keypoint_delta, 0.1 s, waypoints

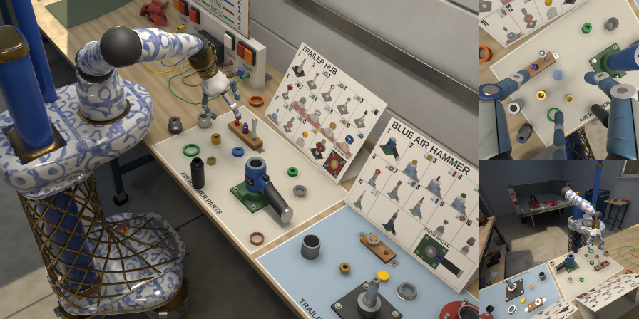R -28 1041 1357, 39 92 1, -42 19 -88, 94, tips 0 -59 147, 46 26 147, -46 26 147. Base. Camera 1231, 0 68 73, 100 0 0

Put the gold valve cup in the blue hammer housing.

R488591550401537473447499527t500522500i484491500m516491500 B500500500
